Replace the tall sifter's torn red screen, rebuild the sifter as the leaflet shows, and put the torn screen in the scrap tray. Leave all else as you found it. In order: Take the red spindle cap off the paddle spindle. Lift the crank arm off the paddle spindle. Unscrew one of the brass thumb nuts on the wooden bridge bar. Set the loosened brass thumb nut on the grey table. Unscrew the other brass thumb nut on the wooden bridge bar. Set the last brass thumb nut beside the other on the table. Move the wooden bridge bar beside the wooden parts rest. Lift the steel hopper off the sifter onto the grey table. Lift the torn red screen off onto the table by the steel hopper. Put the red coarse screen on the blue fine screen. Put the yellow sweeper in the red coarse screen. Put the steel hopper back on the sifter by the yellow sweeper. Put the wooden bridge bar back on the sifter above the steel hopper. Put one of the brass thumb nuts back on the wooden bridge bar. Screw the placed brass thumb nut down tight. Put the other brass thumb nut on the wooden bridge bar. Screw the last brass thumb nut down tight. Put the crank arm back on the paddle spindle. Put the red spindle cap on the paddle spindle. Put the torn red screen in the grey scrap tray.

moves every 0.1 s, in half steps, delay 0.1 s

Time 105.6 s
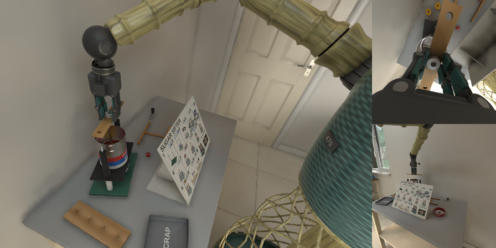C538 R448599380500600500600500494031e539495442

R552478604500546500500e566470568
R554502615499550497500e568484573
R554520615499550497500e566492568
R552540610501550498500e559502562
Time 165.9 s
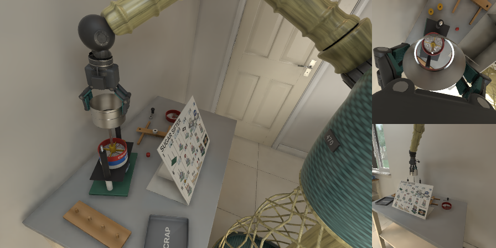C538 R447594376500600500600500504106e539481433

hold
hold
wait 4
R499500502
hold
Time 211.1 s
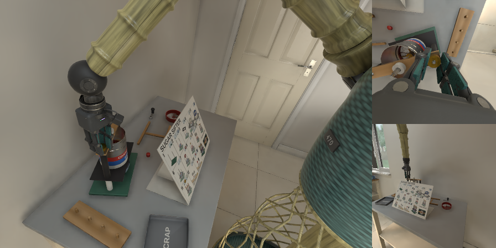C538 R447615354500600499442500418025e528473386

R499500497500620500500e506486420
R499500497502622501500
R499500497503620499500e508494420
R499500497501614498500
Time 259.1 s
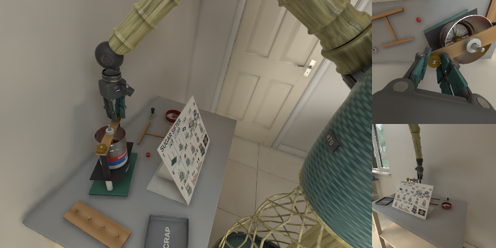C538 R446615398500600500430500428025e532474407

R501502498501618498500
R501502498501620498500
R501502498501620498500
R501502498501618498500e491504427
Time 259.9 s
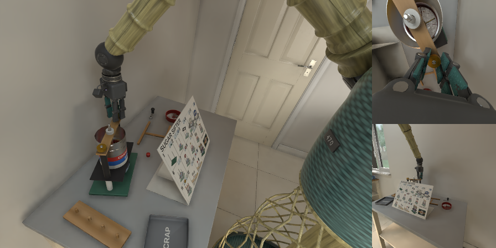C538 R446615398500600500424500565025e529472381

hold
R501500498500498500510
hold
R501500498500500500500
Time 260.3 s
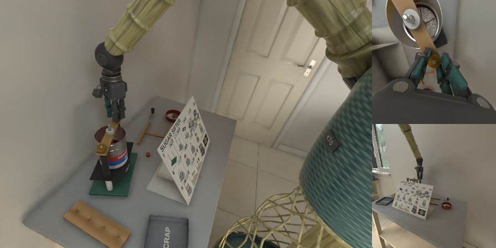C538 R446615398500600500424500565030e529472381

R500500500
R500500500500498500500
R500500500500464500500
R500500500500418500500
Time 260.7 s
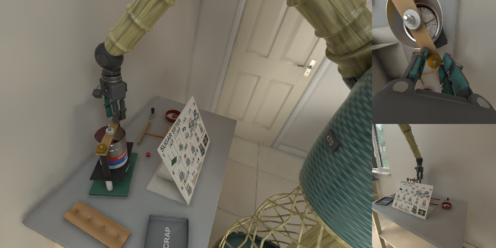C538 R446616398500600500421500562035e529472381

R499500502500390500500
R499500502500384500500
R501498498500384500500e510504577
R501498496500384500500
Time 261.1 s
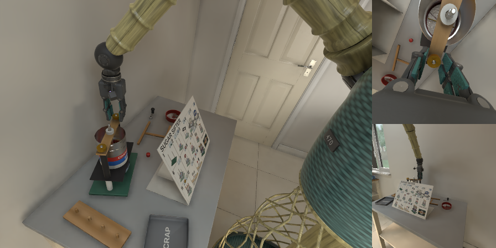C538 R446616398500600500401500486035e530472393

R500500500499384502500
R500500500499384502500
R500500500500382500500e511520573
R501500498500384500500
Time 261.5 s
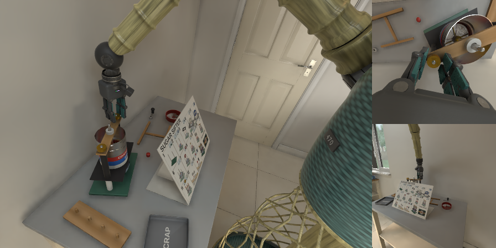C538 R446615398500600500447500415035e532474408

R500500500500382500500
R500500500500384500500
R500498500500384500500e513532563
R503500499500384500500
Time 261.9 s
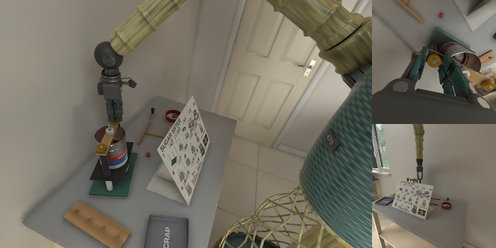C538 R446615398501600500532500405035e534480422

R500500500499384502500
R501502498499388502500e511536550
R501500498500388500500
R500500500500388500500
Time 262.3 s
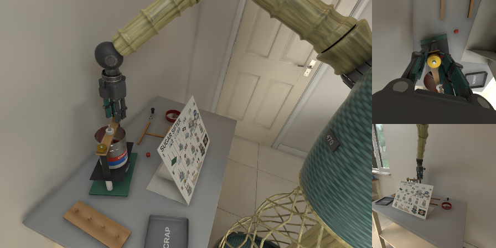C538 R446616398500600500593500463035e537487434

R500500500500390500500e509534537
R501500498500392500500
R501500498499394502500e509536537
R500498500499394502500e510542539
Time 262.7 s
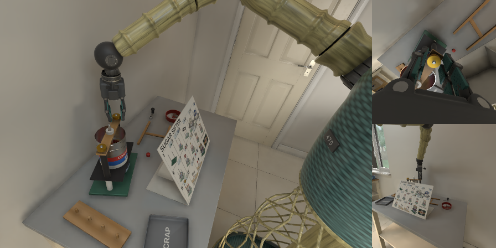C538 R446615398500600500590500543035e538494442

R502502501502392501500
R500502500500394500500e505534523
R499498497500394500500e507544530
R501500498500396500500e515582549
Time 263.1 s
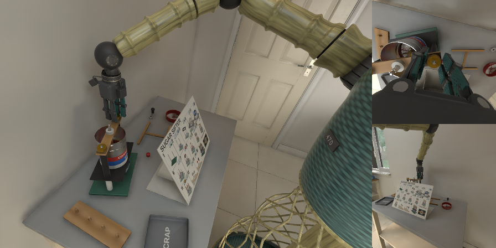C538 R446615398500600500532500595035e540502448

R502500501500398500487e520602555
R501504504500426500500e516580539
R499502502499466502500
hold
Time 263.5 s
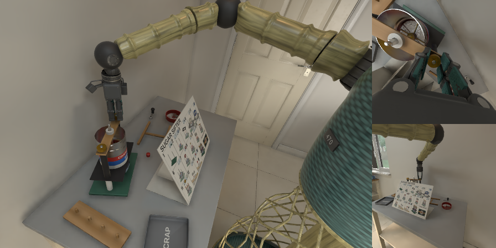C538 R446615398500600500470500595027e543519457

R501500498500500500493
hold
hold
R500502500500544500500e500502500
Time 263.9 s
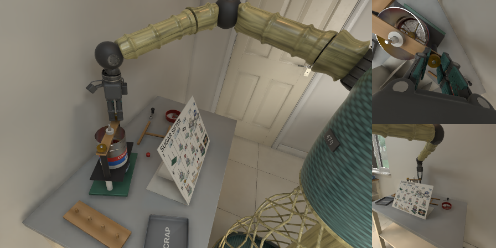C538 R446615398500600500469500595026e544520458

R500502500500586500500
R500502500500602500500e497488495
R500502500501602498500
R500502500501602498500e499488496
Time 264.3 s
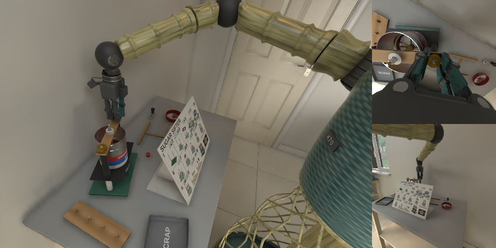C538 R446615398500600500528500596026e543519457

R500502500500602500500
R500500500500604500500e499486496
R500500500500604500500
R500500500500602500500e498484493
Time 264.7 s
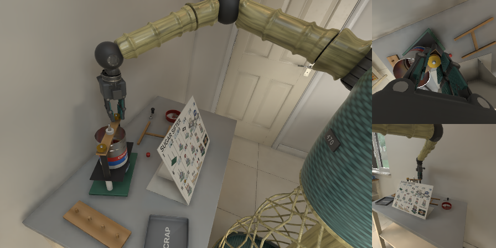C538 R446615398500600500587500550026e543516456

R500500500500602500500
R500500500500602500500e498484493
R500500500500602500500
R500500500500602500500e497482491
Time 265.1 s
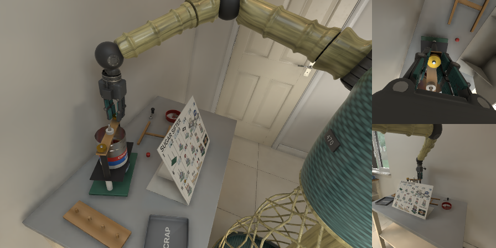C538 R446615398500600500597500476026e542512454

R500500500498604499500
R500500500498604499500e496480488
R500500500501604498500e496484488
R500500500501606498500
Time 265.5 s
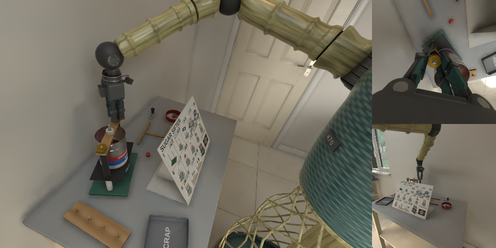C538 R446616398499600500552500415026e542507452

R500500500500608500500e495476484
R500500500500606500500
R500500500498606499500e496472482
R499500502498600499500e495478484
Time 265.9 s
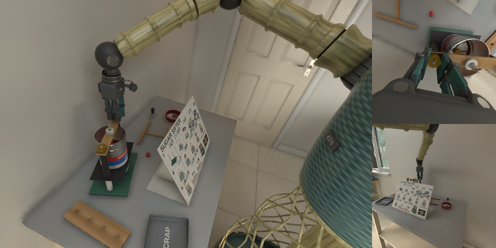C538 R446616398500600500476500403026e540503449

R500500500500578500500
R500500500500558500500
R500500500500552500500e497488491
R500500500500550500500
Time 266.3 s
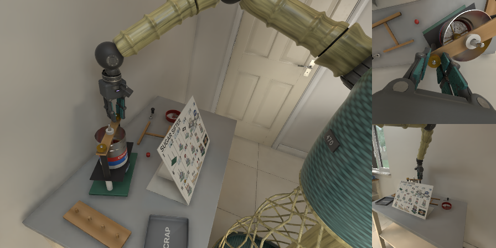C538 R446616398500600500428500431026e539498445

R499500502500550500500
R499500502501552498500e496488486
R500500500501550498500
R500500500500546500500
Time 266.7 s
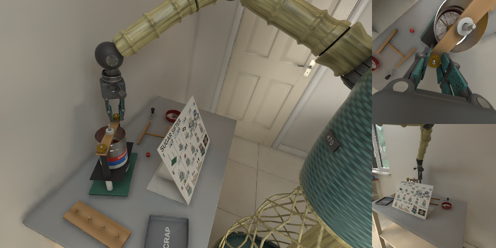C538 R446616398500600500409500458026e539495443

R500500500500532500500
R500500500502522501500e501496498
R500500500502518501500
R500500500500518500500
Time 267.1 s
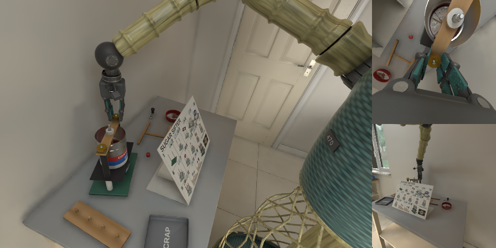C538 R446616398500600500401500485026e538493441

R500500500500516500500
R500500500500516500500
R500500500500518500500
R500500500500518500500
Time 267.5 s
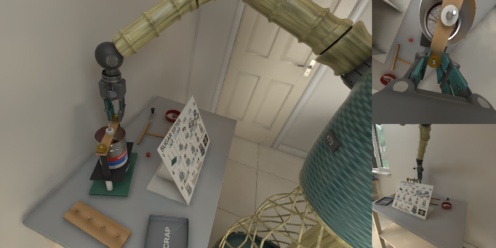C538 R446616398500600500400500495026e538492440

R500500500500518500500
R500500500500518500500
R500500500500518500500
R500500500500496500500
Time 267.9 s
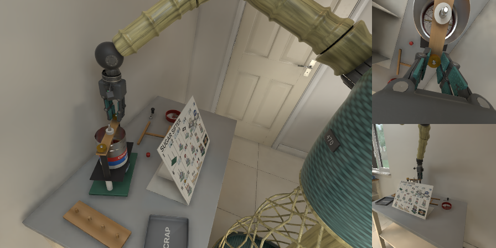C538 R446616398500600500401500510025e538491438

hold
hold
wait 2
R500500500500500500517
hold
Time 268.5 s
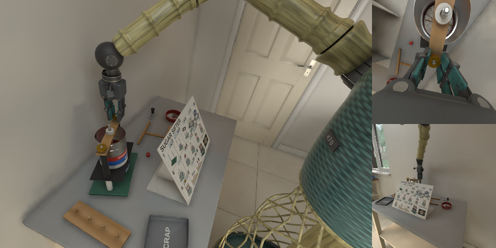C538 R446616398500600500400500507025e538491438

hold
hold
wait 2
R501490498
R501476498
